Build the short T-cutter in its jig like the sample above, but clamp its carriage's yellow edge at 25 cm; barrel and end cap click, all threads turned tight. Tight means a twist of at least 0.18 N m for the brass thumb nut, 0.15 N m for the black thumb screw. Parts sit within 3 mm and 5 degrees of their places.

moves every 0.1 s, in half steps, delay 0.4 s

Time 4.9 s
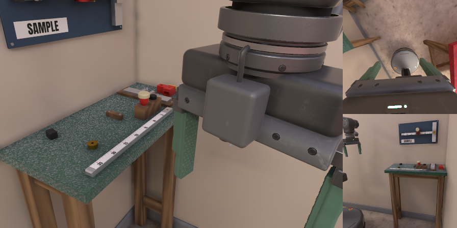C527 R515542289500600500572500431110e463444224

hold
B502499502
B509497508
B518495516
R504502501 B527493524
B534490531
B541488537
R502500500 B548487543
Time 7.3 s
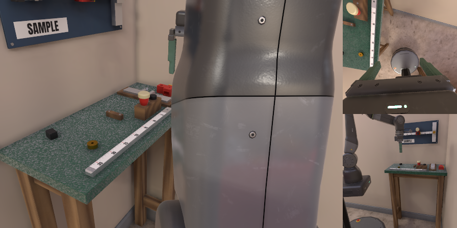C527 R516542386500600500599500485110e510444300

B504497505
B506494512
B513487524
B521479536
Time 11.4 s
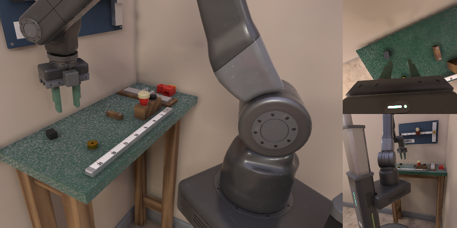C527 R429579404491599511570499571039e495458366

R502498500
hold
hold
hold
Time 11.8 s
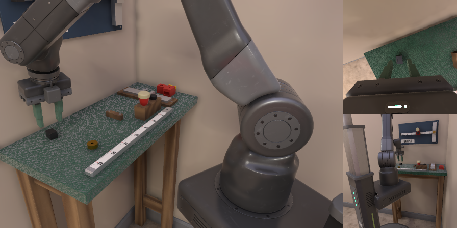C527 R421586399488599512568500573039e487462364

hold
R504496501
hold
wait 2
R502504498
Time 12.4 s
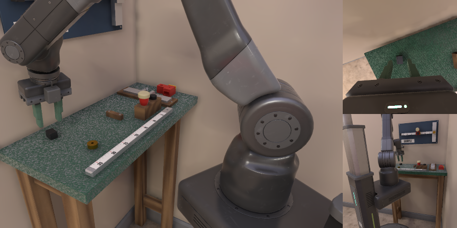C527 R421586399487598512568500574039e487462364

R500512498
R500524500
R500532500
R500534500
R502530498
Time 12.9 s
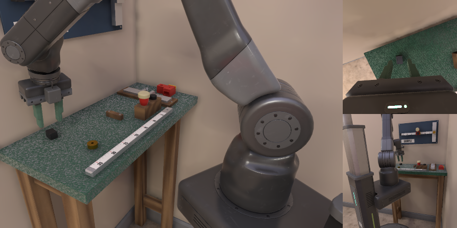C527 R421586399487598512568500574039e487462364

R502522498
R502512498
R504504501
R504500501
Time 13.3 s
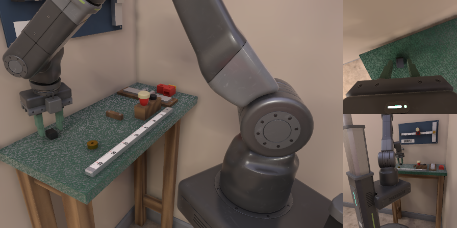C527 R420593399487599512568500574039e483466365

hold
R502498498500502500460
hold
hold
